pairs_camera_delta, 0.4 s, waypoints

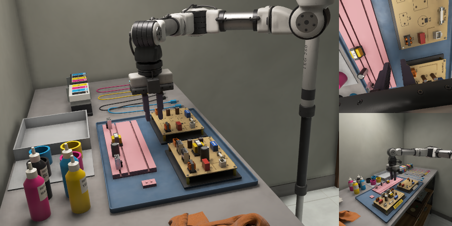R -42 7 1084, 7 93 36, 97 -15 19, 24. Base. Camera 490, -7 -93 -36

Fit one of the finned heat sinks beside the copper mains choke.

position x=-86 y=+69 z=-101 rotation rx=+0.0 ry=-0.1 rz=+0.1 | base forward=+0 left=+0 turn_left=+0.0
